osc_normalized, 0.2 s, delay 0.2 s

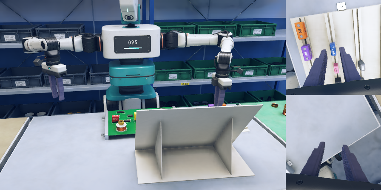R 330 -390 958, 0 0 -100, -69 -73 0, 40. L 392 420 879, 0 0 -100, 100 0 0, 30. Base. Camera 1439 -119 1423, -91 12 -40, 14 99 0

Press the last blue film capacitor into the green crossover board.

[0.000, 0.000, 0.000, 0.000, 0.000, 0.000, 0.37, 0.000, 0.002, -0.065, 0.000, 0.000, 0.000, 0.54, 0.000, 0.000, 0.000]
